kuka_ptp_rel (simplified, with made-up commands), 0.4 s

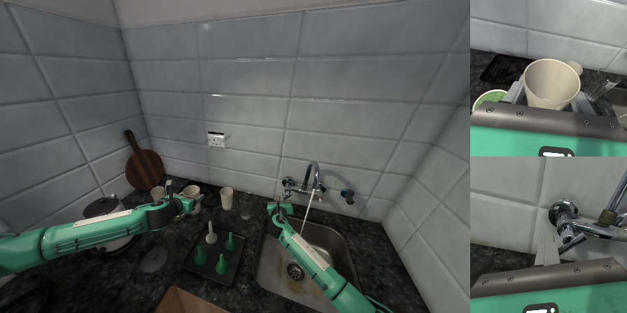R joints 34 15 -46 80 -48 -53 58, 797 -156 126, 97 -21 -6, -17 -90 39, 0. L joints 60 62 -79 118 3 -44 78, 664 262 205, 91 -21 -36, -22 -98 0, 69. Torso joints 738. Base. Camera 146 13 697, 87 10 -47, 12 -99 0

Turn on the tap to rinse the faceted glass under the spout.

R: PTP_REL {A1 -0.87, A2 -0.03, A3 -0.01, A4 2.38, A5 0.18, A6 -1.47, A7 -1.34}
L: PTP_REL {A1 -1.28, A2 -5.42, A3 0.56, A4 -0.01, A5 -1.83, A6 -5.83, A7 0.30}
L: GRIP(50.9)
